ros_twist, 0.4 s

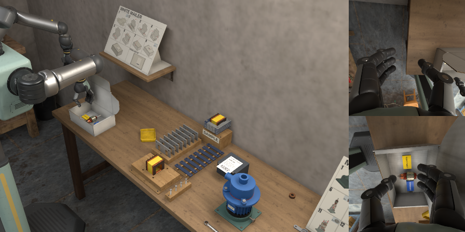R 494 71 921, 0 -1 -100, 100 1 0, 46, tips 0 -33 145, 23 31 146, 0 31 147, -23 31 147. L 590 298 989, 7 -4 -100, -6 -100 4, 50, tips 0 35 145, 23 -32 146, 0 -33 147, -23 -33 147. Base. Camera -506 -1590 2160, 60 55 -58, 69 -73 2

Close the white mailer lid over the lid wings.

right_twist: {linear: {x: -0.027, y: -0.084, z: 0.074}, angular: {x: 0.14, y: 0.02, z: 0.84}}
right_gripper: {position: 0.060}
right_thumb: {thumb_x: 0.000, thumb_y: -0.015, thumb_z: 0.000}
right_index: {index_x: 0.000, index_y: 0.017, index_z: 0.000}
right_middle: {middle_x: 0.000, middle_y: 0.015, middle_z: 0.000}
right_ring: {ring_x: 0.000, ring_y: 0.015, ring_z: 0.000}
left_twist: {linear: {x: -0.009, y: -0.048, z: 0.018}, angular: {x: -0.14, y: 0.02, z: 0.89}}
left_gripper: {position: 0.060}
left_thumb: {thumb_x: 0.000, thumb_y: 0.013, thumb_z: 0.000}
left_index: {index_x: 0.000, index_y: -0.012, index_z: 0.000}
left_middle: {middle_x: 0.000, middle_y: -0.012, middle_z: 0.000}
left_ring: {ring_x: 0.000, ring_y: -0.013, ring_z: -0.001}
cmd_vel: {linear: {x: 0.000, y: 0.000}, angular: {z: 0.000}}
